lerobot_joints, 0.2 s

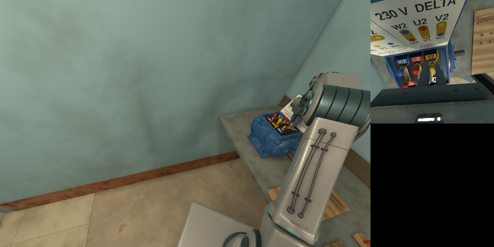R joints 5 43 -13 69 9 68 41, 672 -131 222, 0 -1 -100, -85 -52 0, 13. Torso joints 546. Base. Camera -2 181 750, 64 26 -73, 38 -92 0
{"j1.pos": 4.9, "j2.pos": 43.3, "j3.pos": -12.5, "j4.pos": 69.3, "j5.pos": 8.7, "j6.pos": 68.0, "j7.pos": 41.2, "grip.pos": 12, "t1.pos": 546.4, "forward.pos": 0.0, "left.pos": 0.0, "turn_left.pos": 0.0}

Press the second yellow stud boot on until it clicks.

{"j1.pos": 4.9, "j2.pos": 43.3, "j3.pos": -12.5, "j4.pos": 69.3, "j5.pos": 8.7, "j6.pos": 68.0, "j7.pos": 41.2, "grip.pos": 0, "t1.pos": 546.6, "forward.pos": 0.0, "left.pos": 0.0, "turn_left.pos": 0.0}
